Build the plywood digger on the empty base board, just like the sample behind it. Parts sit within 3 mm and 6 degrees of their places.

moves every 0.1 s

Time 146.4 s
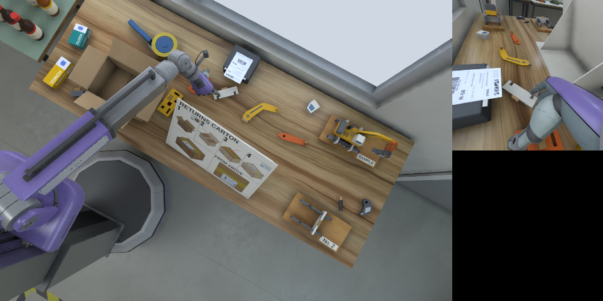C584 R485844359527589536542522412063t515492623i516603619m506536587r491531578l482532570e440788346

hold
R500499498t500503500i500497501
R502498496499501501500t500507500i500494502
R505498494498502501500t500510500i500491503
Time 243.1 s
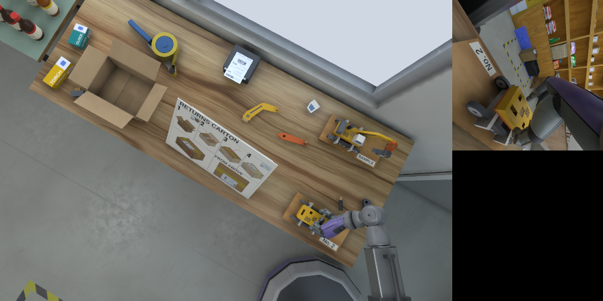C584 R586829218454583532444501417034t515508622i515578623m506537586r492531578l482532571e623780203

R512481493502506498500t500510500i500489500
R513482494502511496500t500509500i500494500
R514483495502514495500t500507500i500496500
R515487497501516494500t500507500i499496500
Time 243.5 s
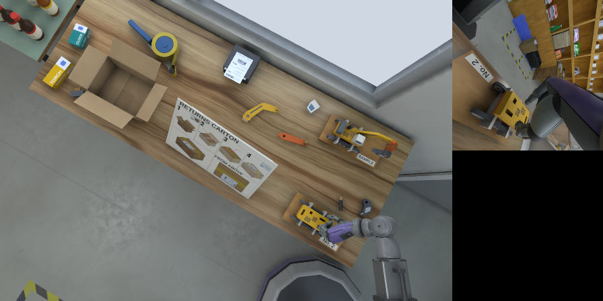C584 R592822217465584541432506427020t515519622i515570623m506537586r492531578l481532571e627772195

R517490500501517493500t500507500
R517495501500518494500t500508500
R517499502500518496500t500506499i501492499m500499499r500500499l501500499
R518502503500518497500t500500499i500501500m500500501r499500500l501501500
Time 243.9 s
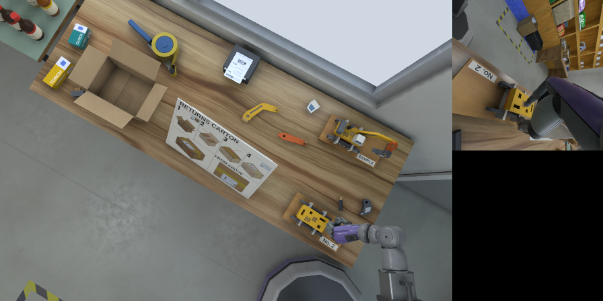C584 R600821218482586547416512447008t515527622i516564622m506536586r492531578l482532570e629768187

R519506505501518499500t500501500i500502500m500500501
R520510506502519501500
R521515507502518503500
R521519507503518504500r501500500
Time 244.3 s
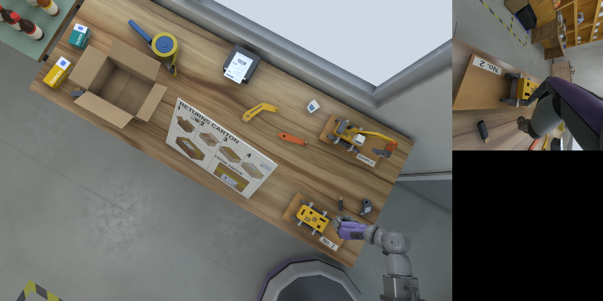C584 R608826221494585552405511471010t515527622i515567623m506536587r491531578l482533570e635772182

R520524508504516505500
R519528509504516506500
R518532510504515506500
R515534510503513506500
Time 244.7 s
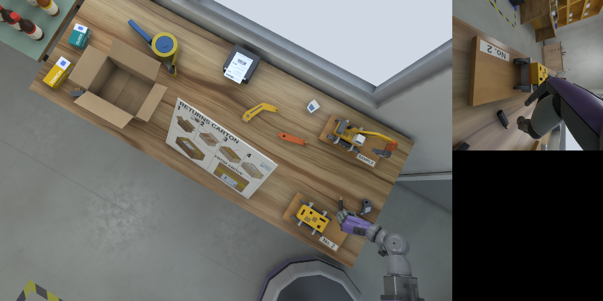C584 R616838226499582557400503493010t515527622i515567623m506536587r492531579l482533570e641784179

R510530508502510504500
R505523506500507502500
R502512503
R501505500500501501500
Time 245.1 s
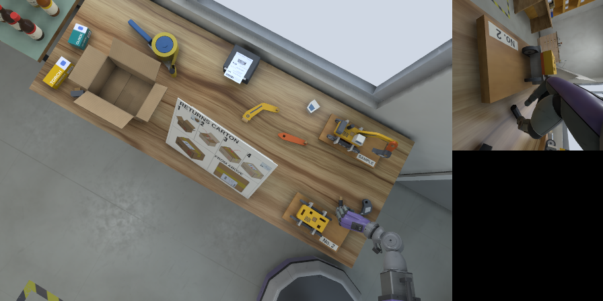C584 R618847228501582557400500502010t515527622i515567623m506536587r492531579l482533570e642794179

hold
hold
hold
R500499500
hold
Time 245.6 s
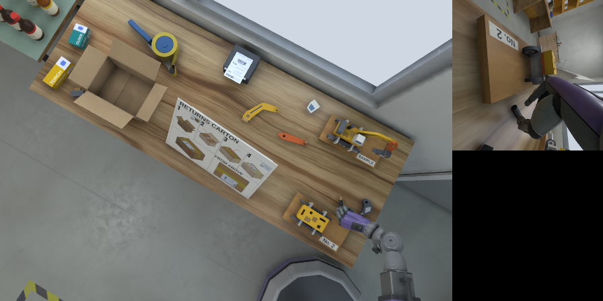C584 R618847228501582557400499502010t515527622i515567623m506536587r492531579l482533570e642794179

hold
R501499499
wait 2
R501503501500500499500
R502507502
R502509502
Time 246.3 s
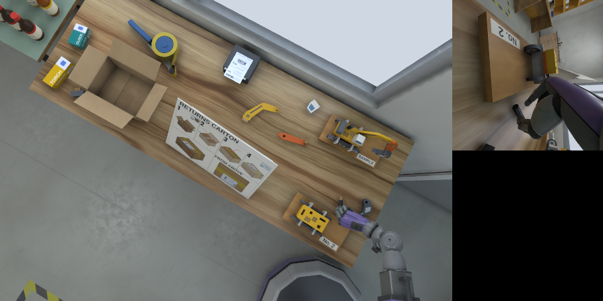C584 R618849229501582557400500502010t515527622i515567623m506536587r492531579l482533570e642795180

R501508502
R500508502
R500507502
hold
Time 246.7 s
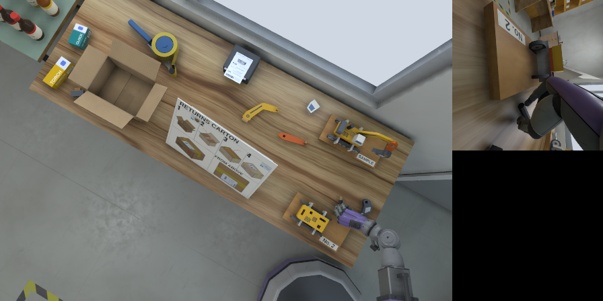C584 R618852230502582557400500502010t515527622i515567623m506536587r492531579l482533570e642799181

hold
R501500499t501501500i500501500
Rt501504500i500498500
Ri500498500
Rt501504500
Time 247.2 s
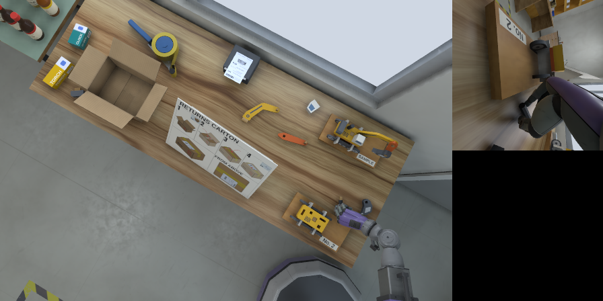C584 R618853230502582557400501502007t514529622i515566623m506536587r492531579l482533570e643799181

R500500500t501505500i500497499
Ri500497499
Rt501505500i500498500
Rt502505500i500502501
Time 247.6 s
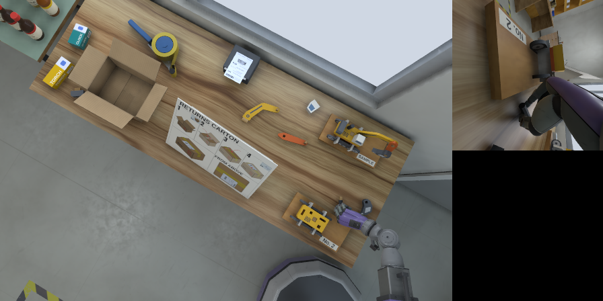C584 R618853230502582557400501502002t513533622i516563622m506536587r492531579l482533570e642799181

Rt502505500
Rt502505500i500499500
Rt502505500i500496500
Rt502506499i500495499
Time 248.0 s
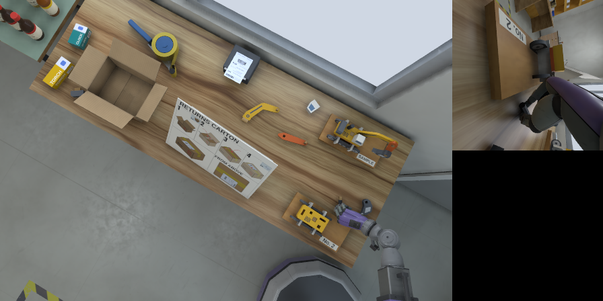C584 R618852230502582557400501502000t513536623i516563622m506536587r492531579l482533570e642799181

Rt502502499i500499500
Rt503507497i501495499m500499498r500500498
Rt503511496i501491498m500498496r500499496l501499497
Rt504513495i502488497m500498496l501499496
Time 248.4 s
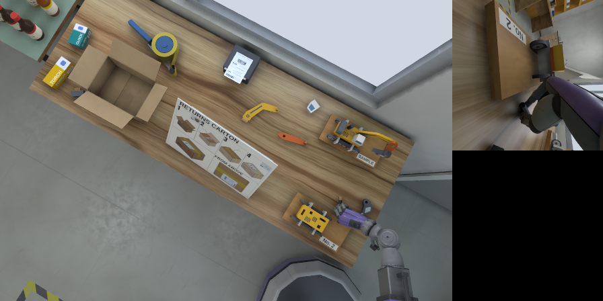C584 R618853230502582557400501502000t513537622i516562622m506535585r492531576l482532568e642799181

Rt503513495m500498496r500499496
Rm500498496r500499496l501499496
Rm500498496r500499496l501499496
Rm500498496r500499496l501500496
Rm500499496r500499496l501500496
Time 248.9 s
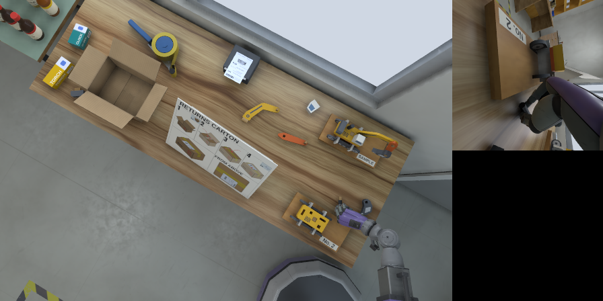C584 R618853230502582557400500502000t513538622i516562622m506533581r492530571l483531562e642799181

Rm501499496r500499496l501500496
R501496499m501499496r500499496l501500496
R501491499t503512496m500499496r500499496l500500497
R500486499500501500500t503510497i501491498m500499496r500500496
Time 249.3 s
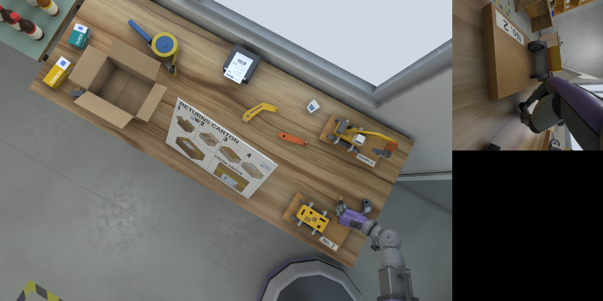C584 R618850230502582557400500502000t514538622i516562622m507533576r492528566l483531557e643798181

R500483500500502501500t502506498i500495499m500499496
R500483499501507503500t501505498i500496499m500500497r499501499l500500502
R499483499501513505500m500501500r499501501l500500504
R496483499501519508500i501495499
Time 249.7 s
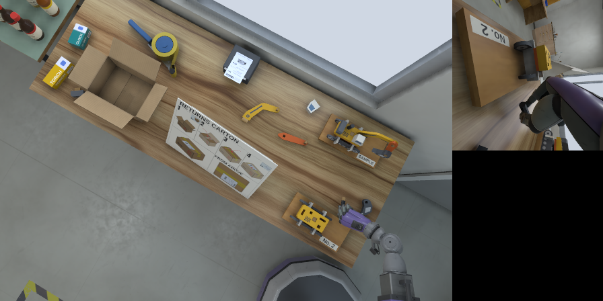C584 R618844230505582557401495515000t514537622i516563622m507533574r492529567l483531559e641793178

R494482499501524510500m500500502r500501501l501500504
R493483499501525512500i501494499
R493484499501523512500t501507498i501492499r500500499l501500501
R492486504501522513500t501508497i501491498m500500498r500500497l501500500
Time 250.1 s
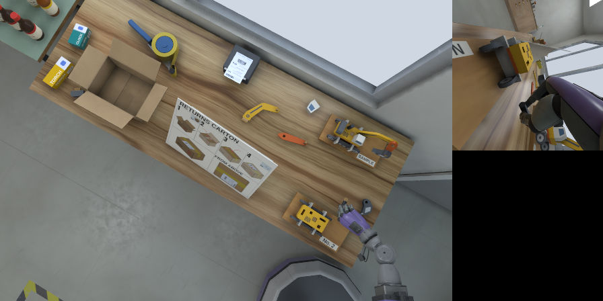C584 R615837230511583555414480547000t514537622i516562622m507533575r492530568l483531560e635790170

R491486511502521513500t501509497i501490498m500500497r500500496l501500498
R489486518502521514500t501511496m500500496
R488486522503522516500t502512495i502489497m500500497r500500496l500500498
R487486524503522517500
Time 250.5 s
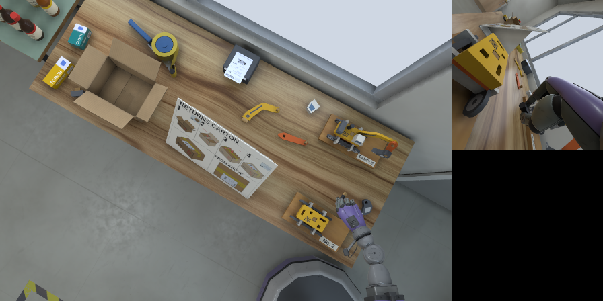C584 R610832238509584553440462570000t514538622i516562622m507533571r492530565l483531557e627789170

R487487524503522517500t502512496m500500498
R486487521503522517500
R486487515503521518500
R487487506503521519500
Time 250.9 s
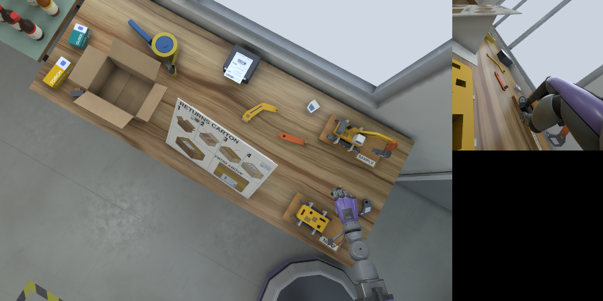C584 R604827245504584554475449582000t513538622i516562622m507533570r492529564l483531557e617790173

R488486497503521519500
R489486490503520519500
R490488485503520519500
R491490485503521519500
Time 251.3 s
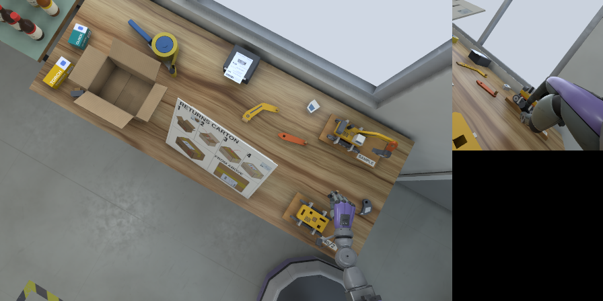C584 R599822241497582557516444582000t513538622i516562622m507533570r492529564l483531557e607788168

R490490486503521519500
R490491488503520519500
R490492487504520519500
R490492486504521518500
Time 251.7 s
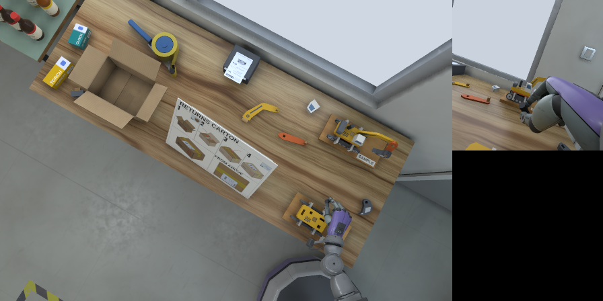C584 R595819236492578562553450569000t513538622i516562622m507533570r492529564l483531557e597786163

R490492484504521518500
R491493482505521518500
R492494480505521518500
R492494482505522517500
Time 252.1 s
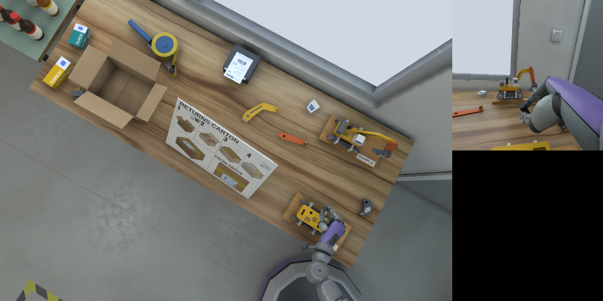C584 R591816229493571570582465544000t513538622i516562622m507533570r492529564l483531557e587784159

R491495486505523516500
R489496492506523515500
R488497496506523515500
R488498499506524514500
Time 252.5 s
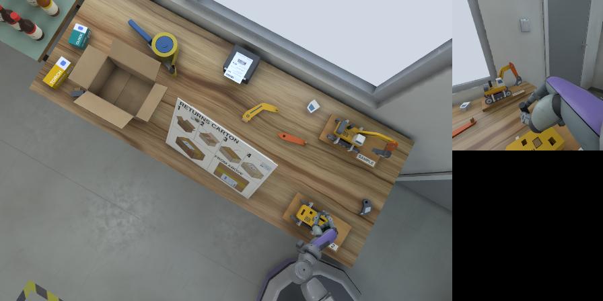C584 R587814225502564577598482512000t513538622i516562622m507533570r492529564l483531557e574783161

R489499499506525513500
R489500500506526511500
R489502500506526509500
R489504501505526508500
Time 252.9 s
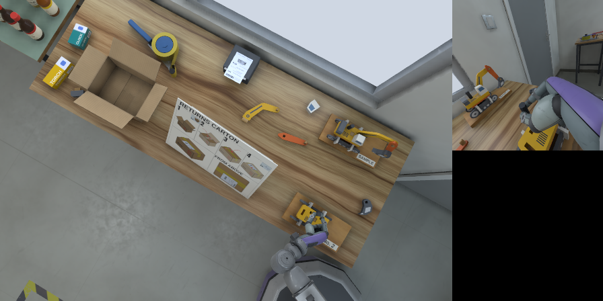C584 R582815225522559578597498474000t513538622i516562622m507533570r492529564l483531557e561782170

R491506501504526506500
R494508502503524504500
R496508502502519502500
R498506502501512501500
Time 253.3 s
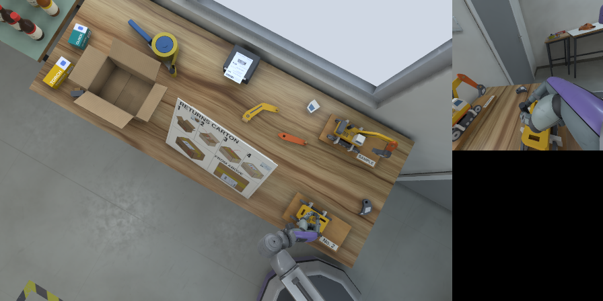C584 R580818225542557570584505446000t513538622i516562622m507533570r492529564l483531557e550784182

R500503501500506500500t503509497i501490498r499499498
Rt502505498i500494499
R501500500500501500500t502504499i500495499m500500503r499500500l501500503
R501500500m500500504r500501502l501500504
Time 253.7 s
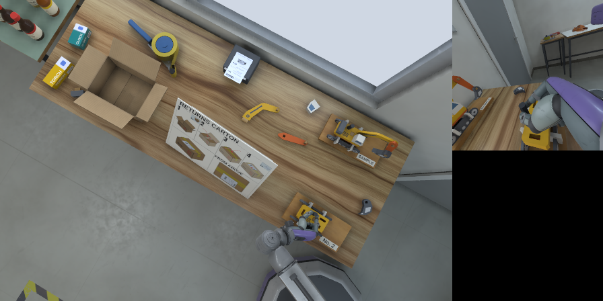C584 R580819225545557569582505443000t514536622i516562622m507533571r492529565l483531558e549785185

Ri500496499m500500505r500501502l501500504
Rt501506498r500500502l501501504
hold
hold
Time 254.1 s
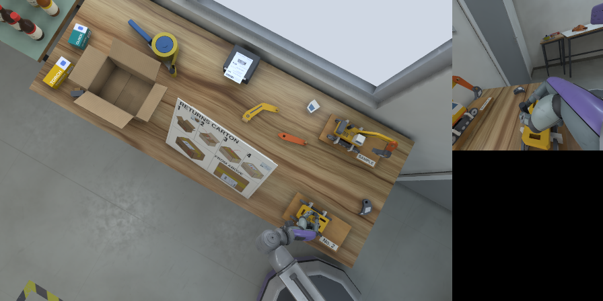C584 R580819225545557569582505443000t514537622i516562622m507533575r492529569l483531561e549786185

hold
R501500500500499500500
R501502499499497500500
R502503499498496499500
R502503499498496499500
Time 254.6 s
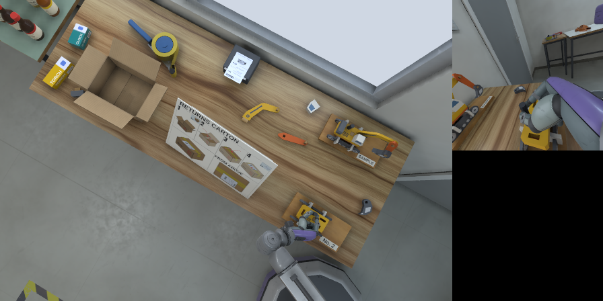C584 R581820225543558569584503446000t514537622i516562622m507533575r492529569l483531561e550786184

R501503500498497499500
R501502499
R501502499
R501503499
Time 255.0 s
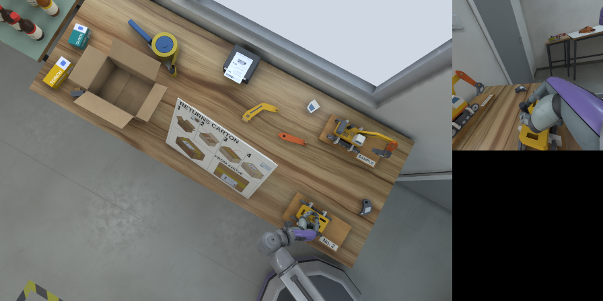C584 R581821225542559569585501448000t514537622i516562622m507533575r492529569l483531561e550788184

R501504500
R500504500
R500504500
R501505499
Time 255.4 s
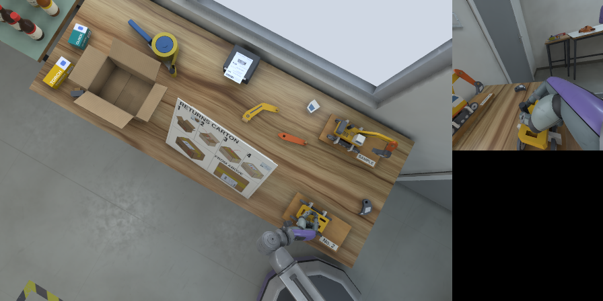C584 R581823225542559569585501448000t514537622i516562622m507533575r492529569l483531561e550789184

R501504499t500505498i501495499m500500501
R501503499
R501502500
hold
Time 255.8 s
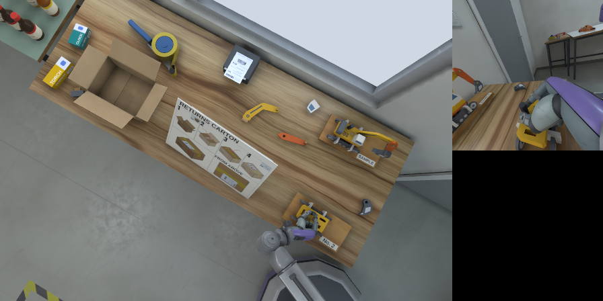C584 R581825225542559569585501448000t514537622i516562622m507533576r492529569l483531561e550791184

hold
hold
Rt500503499i500498499l500500501
Rt500501500i500501500r500500499l501500500
Rt500499500r500500501l501500500
